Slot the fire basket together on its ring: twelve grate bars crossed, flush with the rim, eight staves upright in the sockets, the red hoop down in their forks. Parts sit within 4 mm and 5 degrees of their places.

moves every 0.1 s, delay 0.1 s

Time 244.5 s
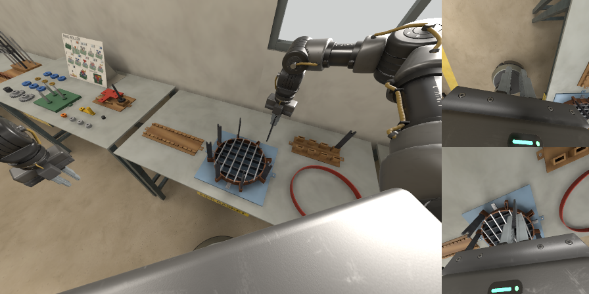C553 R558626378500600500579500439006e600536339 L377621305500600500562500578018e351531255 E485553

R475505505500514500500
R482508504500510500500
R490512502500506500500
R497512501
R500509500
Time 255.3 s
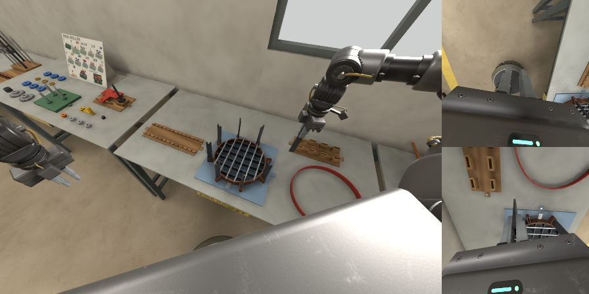C553 R581626358500600501489501401006e625537322 L377621305500600500562500578018e351531255 E485553

R445502490499493501500e466496526
R455506491500494500500
R465509493500496500500
R481512496500498500500
R493513498
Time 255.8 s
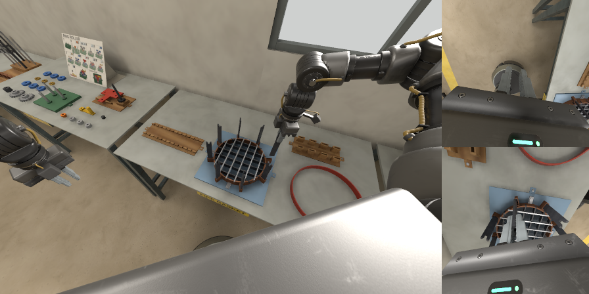C553 R561629354500600500497500400006e613537332 L377621305500600500562500578018e351531255 E485553

R500509500
hold
hold
hold
hold
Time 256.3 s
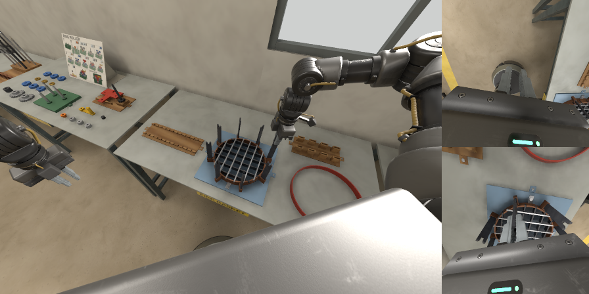C553 R561631355500600500497500400006e612539333 L377621305500600500562500578018e351531255 E485553

hold
R499503499
R498506499
R498507500
R499505500
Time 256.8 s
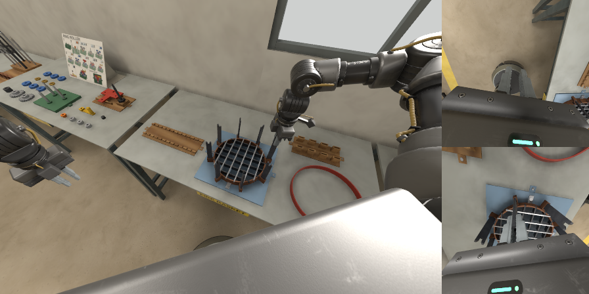C553 R560633354500600500497500400006e612539333 L377621305500600500562500578018e351531255 E485553

R500503498
R500501495
R500502493
R500502494
R500503498
